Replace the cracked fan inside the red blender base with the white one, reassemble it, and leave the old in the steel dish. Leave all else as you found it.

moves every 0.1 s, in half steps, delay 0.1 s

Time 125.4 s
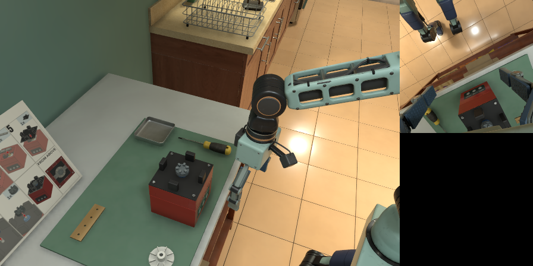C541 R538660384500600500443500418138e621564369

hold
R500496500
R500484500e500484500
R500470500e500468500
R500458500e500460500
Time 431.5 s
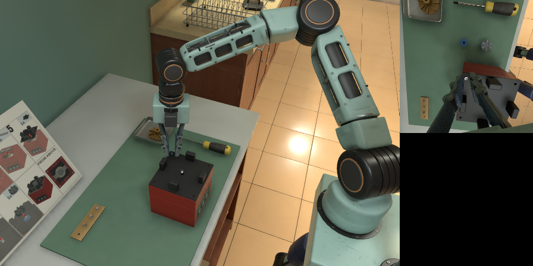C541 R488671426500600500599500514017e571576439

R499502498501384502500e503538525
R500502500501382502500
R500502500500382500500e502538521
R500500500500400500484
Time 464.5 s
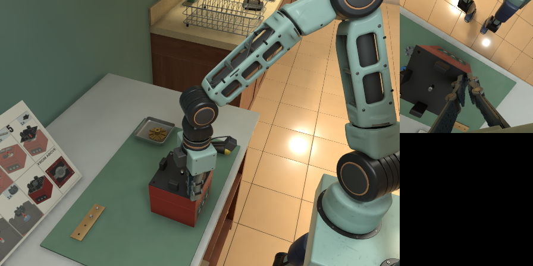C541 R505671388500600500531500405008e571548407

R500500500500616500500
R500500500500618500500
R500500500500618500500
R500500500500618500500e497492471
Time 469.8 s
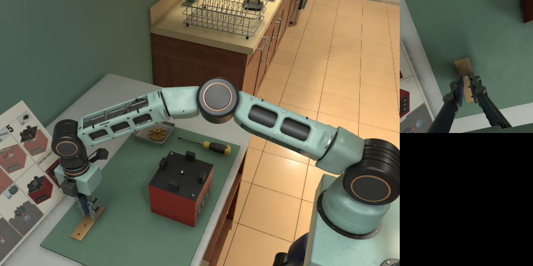C541 R431700391500600500593500464016e515608402

R500510500e500512506
hold
hold
R499500498500500500484
hold
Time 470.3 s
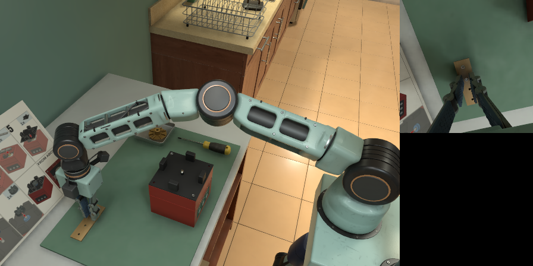C541 R431702391500600500593500464016e515610403

hold
hold
hold
hold
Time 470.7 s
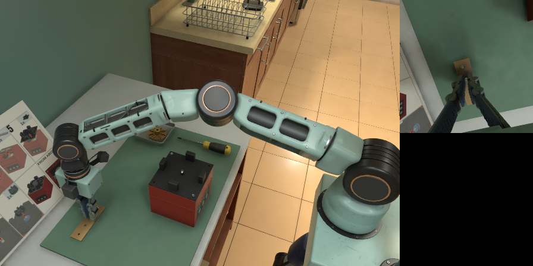C541 R431702391500600500593500464008e515610402

hold
hold
R507478502500484500500
R517454504500462500500
R537434507500434500500
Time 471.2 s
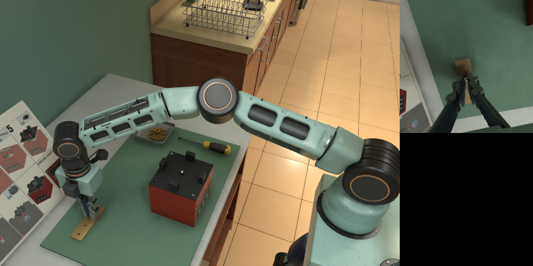C541 R432699391500600501596500473008e516609403

R557430510500412500500
R570428514499400498500e559438563
R574430514499398496500e560450560
R576434513499400498500e562452555
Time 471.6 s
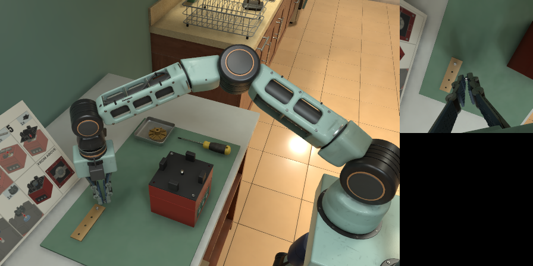C541 R445684394499600501592501538008e526595414

R578436513499398498500e565458552
R580438514499396498500
R580444514499398498500
R585450514501400497500e571476545
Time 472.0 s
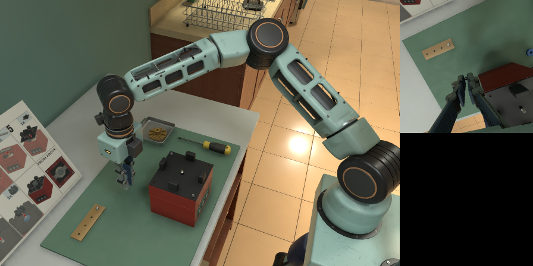C541 R462670396498600500539500592008e541585426

R583458515501406497500e566488543
R563480512499434496500
R540502508499468496500
R519512504499488498500
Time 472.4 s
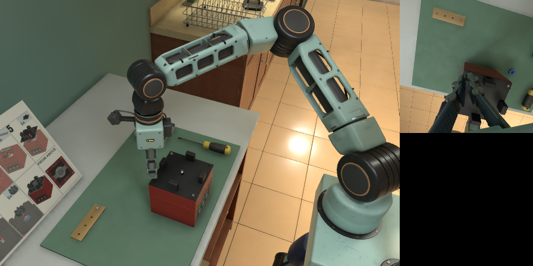C541 R477663399499600500482500598008e555580435

R507510502
hold
hold
hold
R499502498
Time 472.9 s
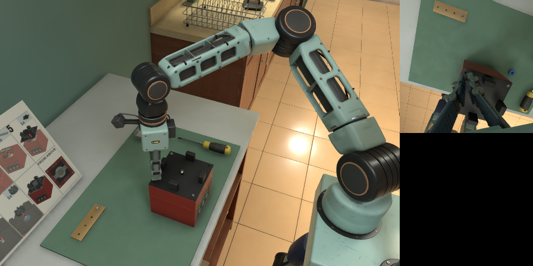C541 R479665399500600500479500598008e557581436

R496506500
R493510498
R493510498
R495510498
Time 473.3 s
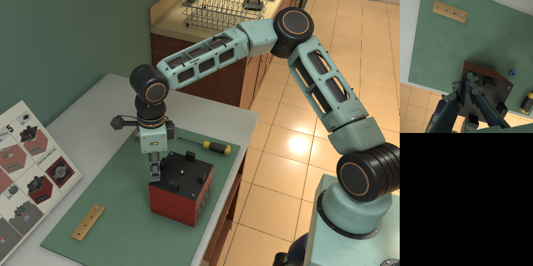C541 R478666399500600500480500598008e556582436

R496510500
R498508501
R500506500
R500506500
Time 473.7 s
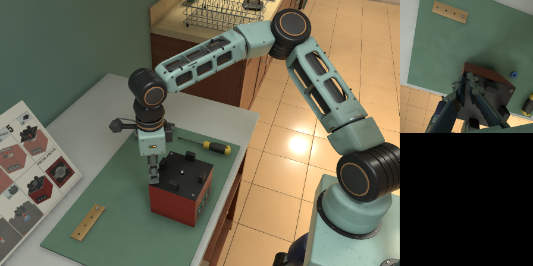C541 R477669399500600500480500598008e555583436

R500506500
R500508500
R500508500
R500508500
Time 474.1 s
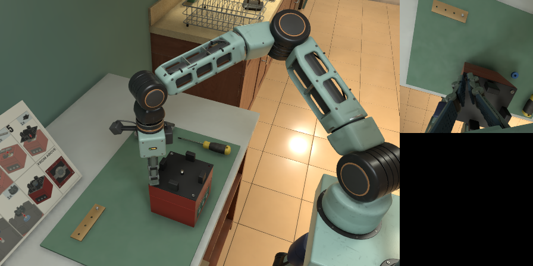C541 R477670399500600500480500598008e555583436

R500500500
hold
hold
hold
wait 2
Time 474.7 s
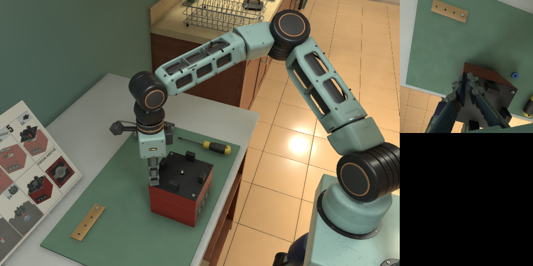C541 R477670399500600500480500598008e555583436

R500500500500548500500
R500500500500598500500
R500500500500616500500e501466476
R500500500500616500500
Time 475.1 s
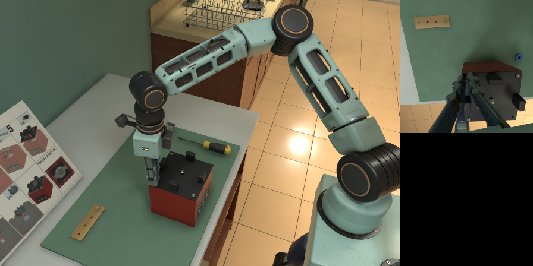C541 R477670399500600500526500597008e555579434

R500500500499618498500
R500500500499616498500e497466469
R500500500502616499500
R501500502502616499500
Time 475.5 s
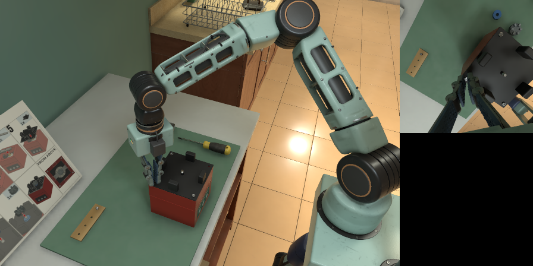C541 R477670399500600499587500550008e555572428

R501502502500616500500e498470467
R501502502500616500500
R501502502499618498500
R503502501499618498500e494474464
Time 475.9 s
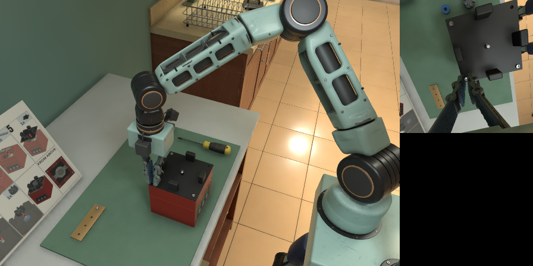C541 R477670399499600500589501454008e555565420

R503502501501616497500
R503502501501616497500
R503500501499618498500e496480463
R503500501500616500500
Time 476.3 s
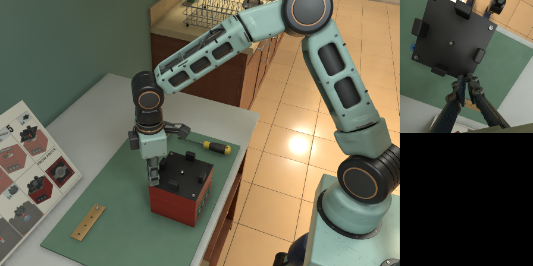C541 R477671399500600500520500402008e553559411

R502500499500616500500
R502500499501618497500e493486466
R502500499499616498500
R502500499500616500500
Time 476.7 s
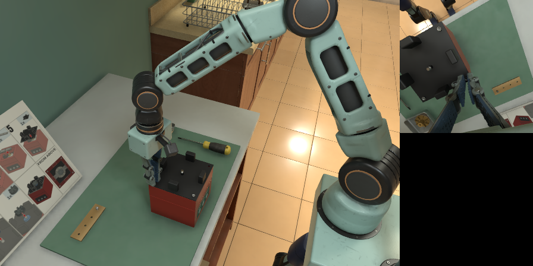C541 R477671399500600500436500423008e552555403

R502500499500616500500
R502500499499616498500
R502500499499618498500e495494472
R502500499500616500500
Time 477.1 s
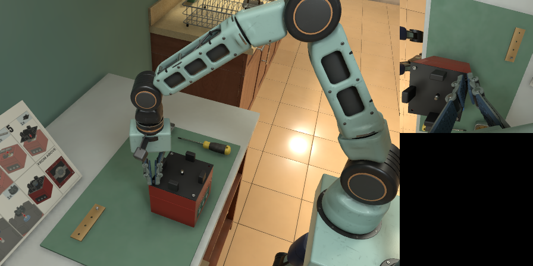C541 R477671399500600500400500501008e551553395

R502500499500616500500
R502498499499618498500
R502498499499616498500
R502498499500608500500e495496476
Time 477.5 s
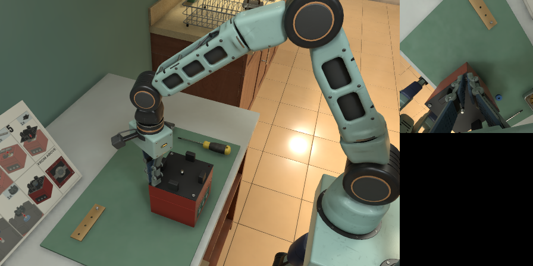C541 R477671399500600499437500578008e550552389

R500498500502568499500
R500498500
R500498500500504500500
hold
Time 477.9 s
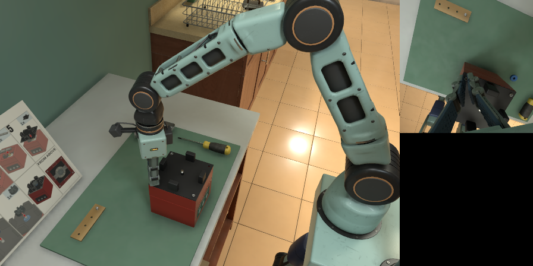C541 R477671399500600500474500597008e549551385

R500498500500492500510
R500500500500450500508
R500502500500406500500
R500502500500386500500
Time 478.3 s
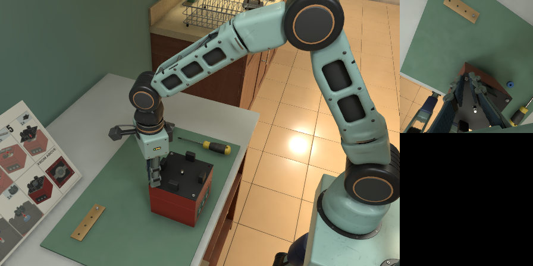C541 R477670399500600500451500587018e549551386

R500502500500382500500e507506536
R500500500500382500500
R501500502500384500500
R500500500500384500500
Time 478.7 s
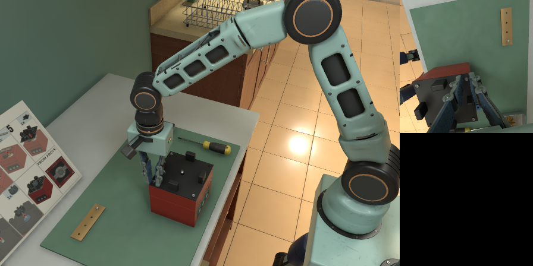C541 R477671399500600500401500516016e550552393

R500500500500384500500e507510536
R500500500500384500500
R500500500500384500500
R499500498500384500500
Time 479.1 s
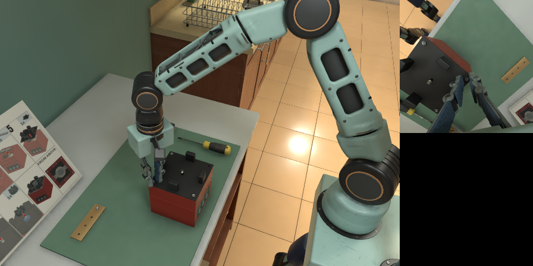C541 R477671399500600500418500442016e552554400

R500500500500384500500e504516539
R501500502500382500500
R501500502500384500500
R499500498500384500500
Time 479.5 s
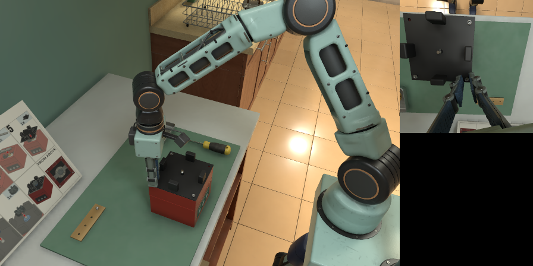C541 R477671399500600500505500400016e553557408

R499500498500384500500e503524542
R500502500500384500500
R501502502500384500500
R500500500500382500500e503532540
